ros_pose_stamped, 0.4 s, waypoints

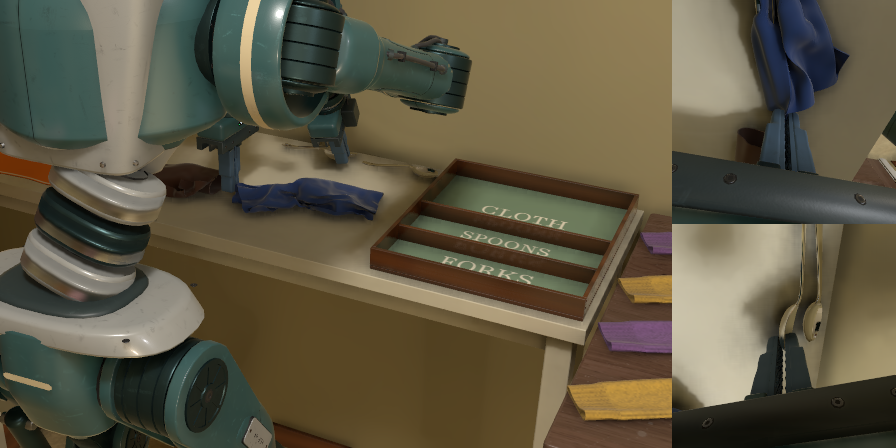R 583 -72 25, 42 -7 -91, 90 19 40, 5. L 400 45 28, -1 0 -100, -100 6 1, 2. Base. Camera -886 -650 719, 82 33 -46, 38 -93 1
right_pose: {position: {x: 0.5830, y: -0.0722, z: 0.0251}, orientation: {x: 0.627, y: 0.748, z: 0.111, w: 0.186}}
right_gripper: {position: 0.0053}
left_pose: {position: {x: 0.4002, y: 0.0454, z: 0.0282}, orientation: {x: 0.685, y: -0.728, z: -0.006, w: 0.004}}
left_gripper: {position: 0.0022}
base: {forward: 0.0000, left: 0.0000, turn_left: 0.000}

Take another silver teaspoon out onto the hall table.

right_pose: {position: {x: 0.5825, y: -0.0727, z: 0.0228}, orientation: {x: 0.627, y: 0.748, z: 0.111, w: 0.186}}
right_gripper: {position: 0.0000}
left_pose: {position: {x: 0.4002, y: 0.0454, z: 0.0283}, orientation: {x: 0.685, y: -0.729, z: -0.006, w: 0.004}}
left_gripper: {position: 0.0000}
base: {forward: 0.0000, left: 0.0001, turn_left: 0.000}
